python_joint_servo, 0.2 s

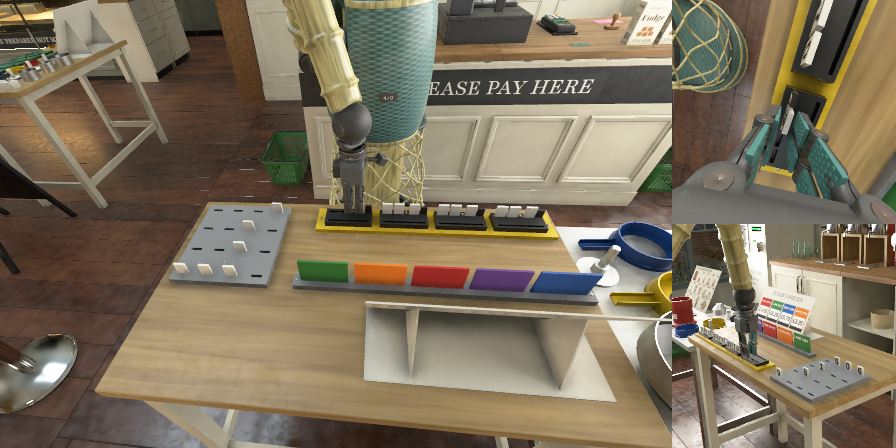R joints 146 8 15 126 -34 -27 137, 586 -138 855, 0 1 -100, 99 -13 0, 20. Torso joints 544. Base. Camera 1239 -171 1408, -72 -2 -69, 2 100 -6
arm.servo_j([2.551, 0.136, 0.270, 2.195, -0.594, -0.463, 2.396])
arm.gripper.move(0.020)
torso.move(0.544)
base.move(0.000, 0.000, 0.000)

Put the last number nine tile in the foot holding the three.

arm.servo_j([2.573, 0.156, 0.280, 2.198, -0.600, -0.492, 2.399])
arm.gripper.move(0.023)
